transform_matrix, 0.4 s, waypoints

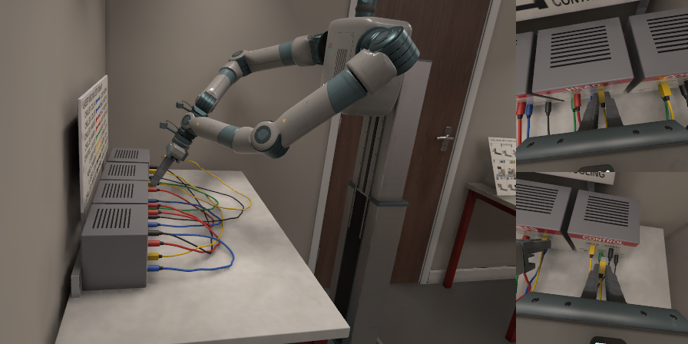R 637 -343 151, 50 -1 -86, -1 -100 0, 15. L 701 -162 100, 50 0 -86, 1 -100 1, 15. Base. Camera 720 1260 598, -26 -92 -29, -96 24 11
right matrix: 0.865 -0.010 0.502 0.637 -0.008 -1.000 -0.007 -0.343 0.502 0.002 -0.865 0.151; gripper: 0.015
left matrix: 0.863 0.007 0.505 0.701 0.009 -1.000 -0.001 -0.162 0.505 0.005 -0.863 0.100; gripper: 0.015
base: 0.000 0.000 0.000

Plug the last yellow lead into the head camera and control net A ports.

right matrix: 0.865 -0.011 0.502 0.636 -0.008 -1.000 -0.007 -0.343 0.502 0.002 -0.865 0.151; gripper: 0.000
left matrix: 0.864 0.016 0.503 0.700 0.015 -1.000 0.006 -0.162 0.503 0.003 -0.864 0.100; gripper: 0.030
base: 0.000 0.000 -0.001
